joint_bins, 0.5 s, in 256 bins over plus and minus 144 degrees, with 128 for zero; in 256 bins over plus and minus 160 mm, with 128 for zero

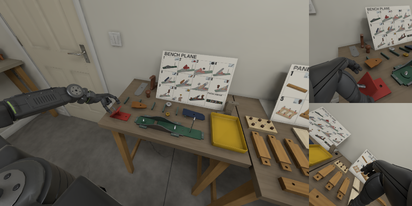R joints 125 114 -115 129 -103 43 -172, 431 -400 1042, 41 9 -91, 89 19 42, 81, tips 13 -10 103, 18 89 104, 3 90 105, -11 90 102, -24 88 86. L joints 93 99 -112 98 128 -33 -6, 443 457 917, 10 -57 -82, -98 -17 0, 66, tips 13 0 104, 20 -79 105, 5 -79 105, -8 -34 56, -18 -33 50. Torso joints 699. Base. Camera 126 39 1376, 66 35 -67, 47 -88 0

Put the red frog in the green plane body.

128 128 128 128 128 128 128 255 128 128 128 128 128 128 128 128 128 128 128 128 128 128 128 127 127 127 128 129 130 127 209 128 128 128 128 128 128 128 128 128 128 128 128 128 128 128 128 128 128 128
